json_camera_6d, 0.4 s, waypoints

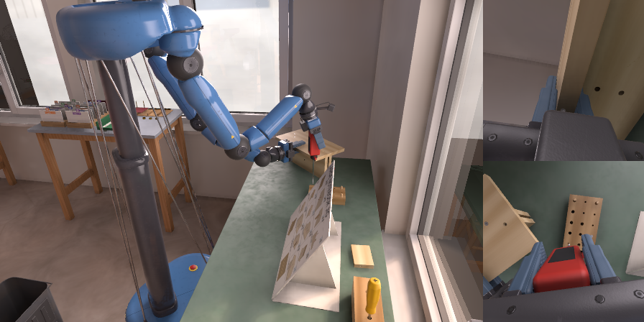R 316 -74 1442, 39 81 44, 7 45 -89, 46. L 284 -73 1677, 86 -28 43, 6 89 45, 19. Base. Camera 1648, -6 -89 -46
{"right": {"position": [0.316, -0.074, 1.442], "rotation": [0.917, -0.382, -0.118, 0.071, 0.446, -0.892], "gripper": 0.046}, "left": {"position": [0.284, -0.073, 1.677], "rotation": [0.511, 0.365, -0.778, 0.058, 0.889, 0.455], "gripper": 0.019}, "base": [0.000, 0.000, 0.000]}

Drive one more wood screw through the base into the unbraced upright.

{"right": {"position": [0.342, -0.095, 1.444], "rotation": [0.928, -0.354, -0.113, 0.057, 0.436, -0.898], "gripper": 0.036}, "left": {"position": [0.284, -0.074, 1.676], "rotation": [0.512, 0.365, -0.778, 0.066, 0.886, 0.460], "gripper": 0.000}, "base": [0.000, 0.000, 0.000]}
